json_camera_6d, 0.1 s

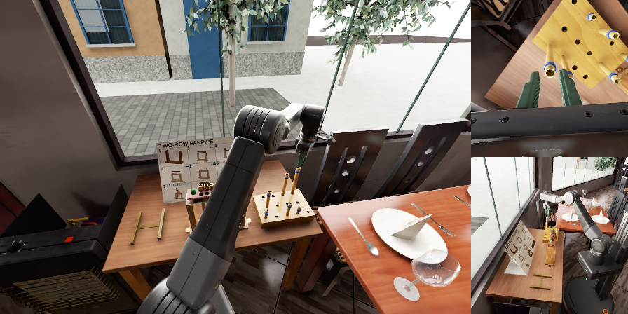R 299 23 842, 0 81 59, -57 49 -66, 27. Base. Camera 766, 0 -81 -59
{"arm": {"position": [0.299, 0.023, 0.842], "rotation": [0.821, 0.336, -0.462, -0.571, 0.485, -0.662], "gripper": 0.027}, "base": [0.000, 0.000, 0.000]}

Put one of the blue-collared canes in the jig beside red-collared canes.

{"arm": {"position": [0.299, 0.037, 0.852], "rotation": [0.821, 0.336, -0.462, -0.571, 0.485, -0.663], "gripper": 0.027}, "base": [0.000, 0.000, 0.000]}
